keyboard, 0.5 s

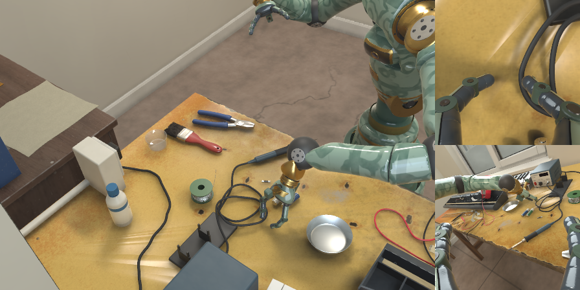R 92 552 991, 4 7 -100, -93 37 -1, 83, tips 0 -50 96, 0 49 97. L 57 772 550, -43 84 -32, -61 0 80, 21, tips 0 17 96, 0 -15 96. Camera 792, -5 70 71, 100 7 0

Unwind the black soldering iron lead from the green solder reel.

L> a1 w1 z4 index 0 1 0
